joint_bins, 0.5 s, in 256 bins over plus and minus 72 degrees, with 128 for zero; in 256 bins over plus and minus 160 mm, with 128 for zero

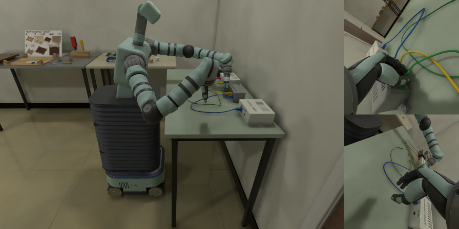R joints 32 65 16 108 148 -127 -4, 445 -349 940, 10 -1 -99, 14 99 0, 26, tips 13 20 105, 20 58 105, 5 59 106. L joints 95 27 -71 46 139 -78 -44, 639 -4 840, 5 0 -100, 10 100 0, 7, tips 13 -30 104, 20 -49 105, 5 -49 106. Torso joints 152. Base. Camera 270 -1211 1343, 1 87 -50, 100 -1 0

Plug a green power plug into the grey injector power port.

129 128 127 127 128 128 128 82 128 128 128 128 128 128 128 128 128 128 123 130 116 130 123 123 0 132 105 110 125 141 121 127 140 119 128 128 128 128
